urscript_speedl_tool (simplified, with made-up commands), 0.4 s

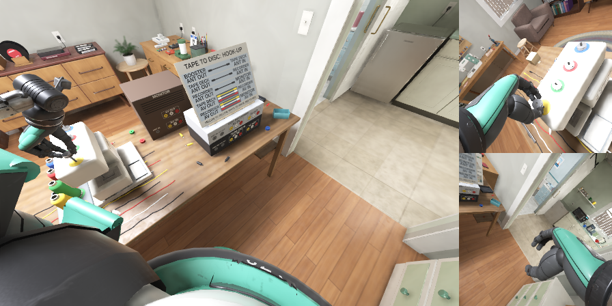R 475 99 62, 5 99 13, 33 -14 93, 44, tips 16 17 125, 24 76 125, 6 76 125, -10 40 66, -21 39 59. L -523 362 311, -3 100 3, 97 2 22, 18, tips 14 -30 124, 23 -61 125, 6 -64 125, -10 -43 56, -22 -41 51. Base. Head 20 48. Camera 643, -1 77 64, 100 2 0

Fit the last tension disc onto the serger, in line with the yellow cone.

right: speedl(in_tool([0.000, 0.000, 0.000, 0.00, 0.00, 0.00]), a=5)
right: rq_move(138)
right: set_thumb([0.000, 0.000, 0.000])
right: set_index([0.000, 0.000, 0.000])
right: set_middle([0.000, 0.000, 0.000])
right: set_ring([0.000, 0.000, 0.000])
right: set_little([0.000, 0.000, 0.000])
left: speedl(in_tool([0.000, 0.002, 0.006, 0.00, 0.00, 0.00]), a=5)
left: rq_move(246)
left: set_thumb([0.000, 0.000, 0.000])
left: set_index([0.000, 0.000, 0.000])
left: set_middle([0.000, 0.000, 0.000])
left: set_ring([0.000, 0.000, 0.000])
left: set_little([0.000, 0.000, 0.000])
set_base([0.000, 0.000, 0.000])
set_head([0.00, 0.00])
